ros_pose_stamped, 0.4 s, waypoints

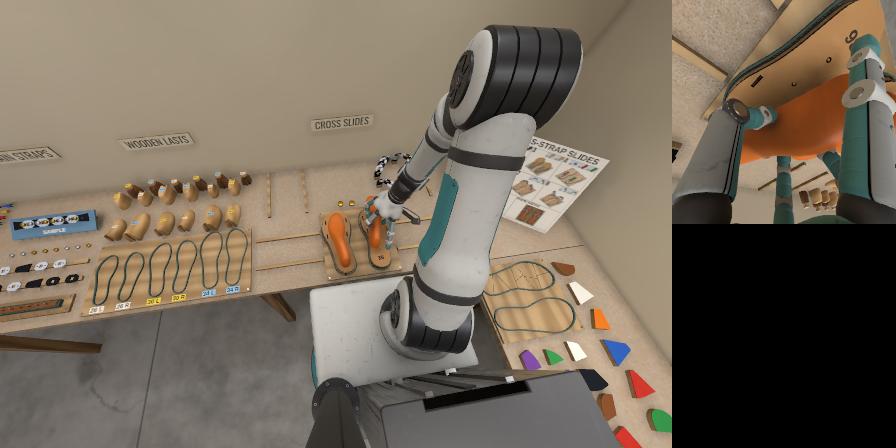R 430 -35 89, 3 26 -96, 15 95 26, 44, tips 0 -26 146, 100 -33 140, 19 26 145, -19 25 146, -89 -30 145. Base. Camera 7 176 862, 49 -7 -87, -15 -99 0
pose: {position: {x: 0.4300, y: -0.0347, z: 0.0888}, orientation: {x: 0.075, y: 0.988, z: 0.133, w: 0.007}}
gripper: {position: 0.0438}
thumb: {thumb_x: 0.0000, thumb_y: -0.0262, thumb_z: 0.1463}
index: {index_x: 0.0995, index_y: -0.0327, index_z: 0.1402}
middle: {middle_x: 0.0186, middle_y: 0.0264, middle_z: 0.1455}
ring: {ring_x: -0.0185, ring_y: 0.0251, ring_z: 0.1461}
little: {little_x: -0.0894, little_y: -0.0298, little_z: 0.1450}
base: {forward: 0.0000, left: 0.0000, turn_left: 0.000}

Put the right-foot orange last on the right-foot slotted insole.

pose: {position: {x: 0.3906, y: -0.0448, z: 0.0709}, orientation: {x: 0.001, y: 0.990, z: 0.143, w: 0.002}}
gripper: {position: 0.0287}
thumb: {thumb_x: -0.0010, thumb_y: -0.0080, thumb_z: 0.1373}
index: {index_x: 0.0998, index_y: -0.0328, index_z: 0.1404}
middle: {middle_x: 0.0218, middle_y: 0.0194, middle_z: 0.1440}
ring: {ring_x: -0.0174, ring_y: 0.0072, ring_z: 0.1391}
little: {little_x: -0.0887, little_y: -0.0293, little_z: 0.1454}
base: {forward: 0.0002, left: 0.0000, turn_left: 0.000}
